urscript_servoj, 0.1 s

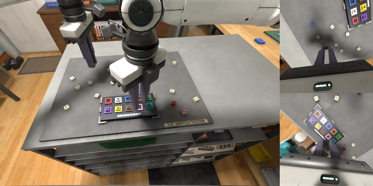R joints 104 15 -92 105 104 -88 46, 367 2 85, -1 1 -100, 69 -72 -2, 26. L joints 104 30 -101 74 102 -90 -54, 557 192 86, 1 1 -100, -99 11 -1, 15. Torso joints 350. Base. Head 0 52. Camera 145 0 412, 62 0 -79, 0 -100 0
servoj([1.8151, 0.2600, -1.6014, 1.8253, 1.8160, -1.5296, 0.7945]) # right
rq_move(202) # right
servoj([1.8177, 0.5224, -1.7553, 1.2835, 1.7842, -1.5744, -0.9350]) # left
rq_move(225) # left
set_torso([0.350])
set_base([0.000, 0.000, 0.0000])
set_head([0.0002, 0.9062])

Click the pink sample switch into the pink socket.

servoj([1.7996, 0.4308, -1.5892, 1.9452, 1.8036, -1.5651, 0.4169]) # right
servoj([1.8280, 0.4959, -1.7346, 1.4412, 1.8034, -1.5613, -0.6901]) # left
rq_move(230) # left
set_base([0.000, 0.000, 0.0003])
